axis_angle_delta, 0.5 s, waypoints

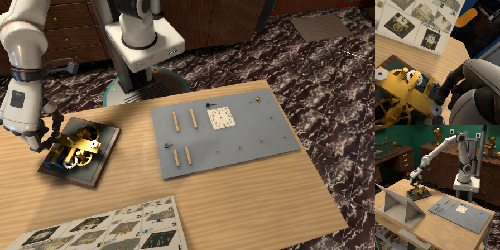R 422 -466 67, 1 0 -100, 67 -74 1, 7, tips 18 46 154, 28 84 156, 9 64 102, -14 59 90, -31 58 81. Base. Camera 870 -300 661, -38 30 -87, 55 83 5

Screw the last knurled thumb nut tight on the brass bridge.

position: 0.1 0.1 -0.1; rotation: 0.56 0.58 -0.59 0.1; gripper: 1.6; thumb: 0.2 -0.6 0.0; index: 0.0 0.6 0.0; middle: 0.0 0.0 -0.1; ring: 0.0 0.0 0.0; little: 0.1 0.0 -0.1
base: 0.0 0.0 0.0
